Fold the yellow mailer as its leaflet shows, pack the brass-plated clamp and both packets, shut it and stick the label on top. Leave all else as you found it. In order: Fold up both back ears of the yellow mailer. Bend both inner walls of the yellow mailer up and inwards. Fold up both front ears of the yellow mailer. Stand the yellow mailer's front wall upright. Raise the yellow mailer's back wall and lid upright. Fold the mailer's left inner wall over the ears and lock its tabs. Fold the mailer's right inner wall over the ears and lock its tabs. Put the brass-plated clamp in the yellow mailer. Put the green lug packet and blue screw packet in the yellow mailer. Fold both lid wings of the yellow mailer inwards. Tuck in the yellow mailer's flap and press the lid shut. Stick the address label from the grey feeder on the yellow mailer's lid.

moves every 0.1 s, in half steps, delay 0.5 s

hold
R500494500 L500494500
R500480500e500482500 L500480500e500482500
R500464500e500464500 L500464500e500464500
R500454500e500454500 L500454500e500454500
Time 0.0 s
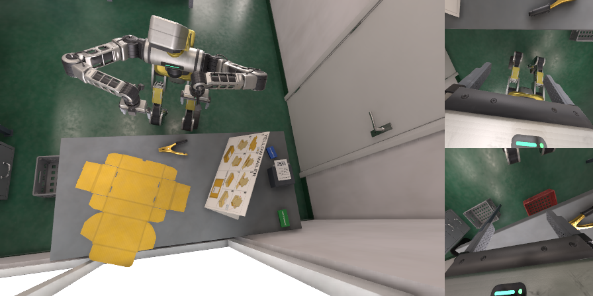C570 R444791374500600500599500488110e381748407 L514770384500600500401500512110e583729401

R500454500e500454500 L500454500e500456500
R500460500e500458500 L500460500e500458500
R500474500e498470499 L500474500e501468498
hold
L500500500
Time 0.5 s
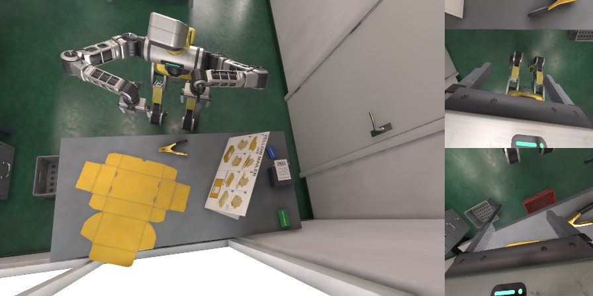C570 R444784374500600500599500488110e381741408 L514763384500600500401500512110e583722401

hold
hold
hold
B503500500
R500500500 B512500498
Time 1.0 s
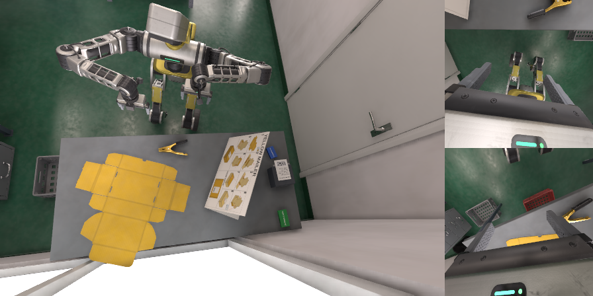C570 R444778374500600500599500488110e381735407 L514758384500600500401500512110e583716401

B525500495
B539500493
B550500491
B558499490
B562499489
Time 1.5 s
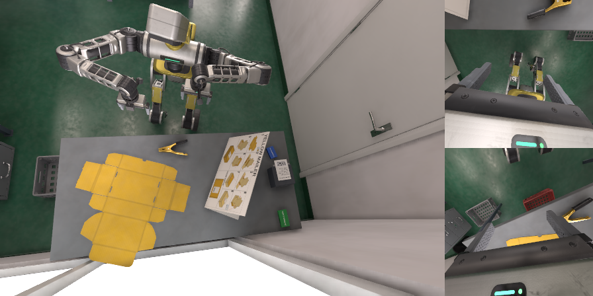C570 R444778373500600500599500488110e381735407 L514758383500600500401500512110e583716401

B563499489
B560500489
B553500491
B544500492
B532499494
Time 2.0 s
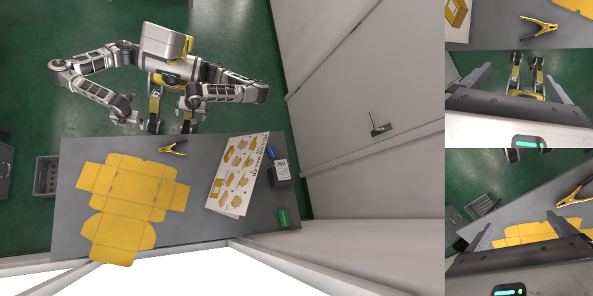C570 R438778350500600500599500485110e377735389 L508758358500600500401500515110e579716377

B519500496
hold
hold
hold
hold
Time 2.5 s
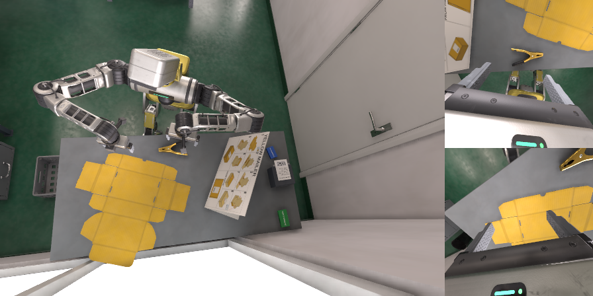C570 R430778323500600500598500482110e370735363 L501758329500600500402500518110e571716344

hold
hold
hold
R487514477500500500460 L494516477
R473528452501500498460 L489534452500500500460
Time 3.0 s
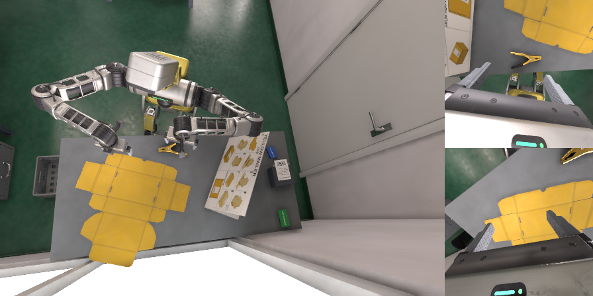C570 R429778321500600500598500481110e369735359 L500758327500600500402500519110e570716339

R457544426499502497460 L482552425501500503460
R449550411499502497480 L480562408501502503460
R445554402 L478566399499502502480e467528460
R443556398499500497500 L476568395499500502500e459526461
R443560401 L476566395499500502500
R444566403496500498500 L476568395
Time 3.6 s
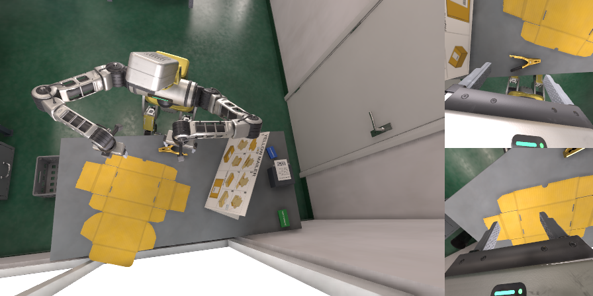C570 R427781316500600500598500481070e369737358 L499761322500600500402500519095e569718336

R449572408496502498500 L477570396499502502500
R452578414 L478572399498502504500e445544462
R461572428498500499500 L477574400e439544466
R471562442498500499500 L478576403498500504500e432552467
R486552466497500496500 L478582408e426558473
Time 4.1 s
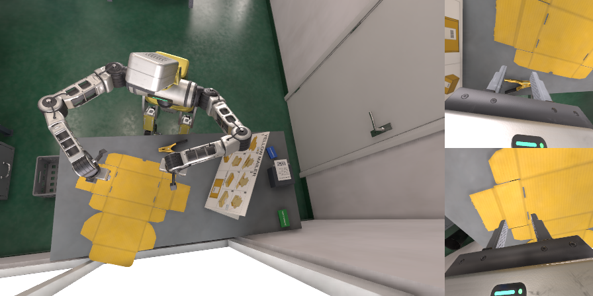C570 R412795291503600500598497480050e373746352 L493778296498600501402498519049e559726325

R500544487497500496500 L479584410
R506526497 L481574425499502502500
L485564443
R503508499 L488556467498500504500
L489546487500500504500
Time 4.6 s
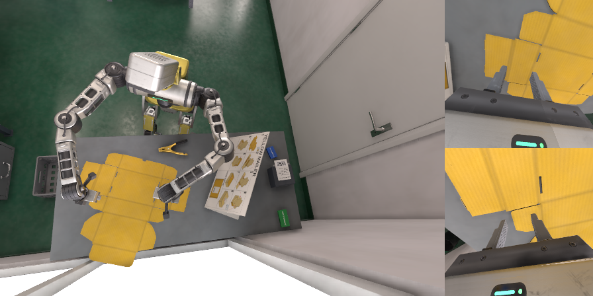C570 R400814271505600500598495479050e385756342 L487798269496600501402496520049e543738315

L495526497
L496510498499500502500
hold
hold
R511504497 L489504499
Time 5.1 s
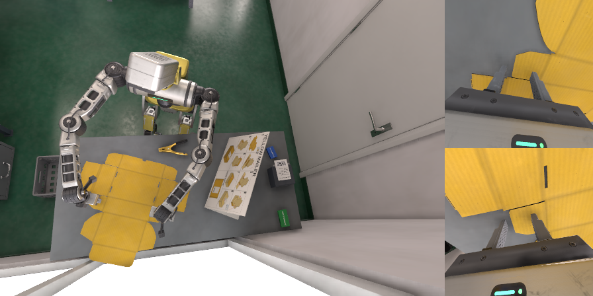C570 R400819269506600499598494479050e387759341 L483817252495600502402495521049e523754312

R516502495 L480502499
R519502494 L477502501
R518500496501500498500 L481500502500500500500
R513492496503500508500 L488492501498500490500
R508480497502500517500 L493480501496500482500
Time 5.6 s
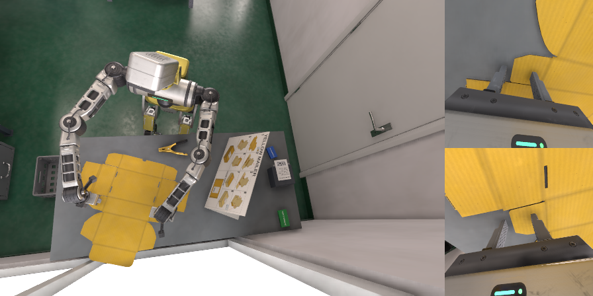C570 R400819269505600498598494479050e387759341 L482819252494600501402494521050e523756312

R513466498501500507500 L487466504497500492500
R522456498497500492500 L481456506502502510500
R532450494493500474500 L469450507506502528500
R545448492493498462500 L456450511509500539500
R562454489491498452500 L439454513511500548500e525490495
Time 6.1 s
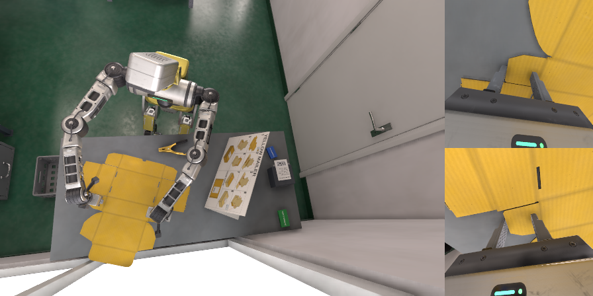C570 R402819268503600500598497479050e390759340 L479819252498600501402497521050e518757313

R575466485490498445500 L425466518511502553500e525496495
R585492483490498445500 L414490518511502553500e518520496
R583522482493498449497 L411518519513502549497e508540497
R573548486495500457500 L424548517514502543500
R554564487496500464500 L444566512511500535500
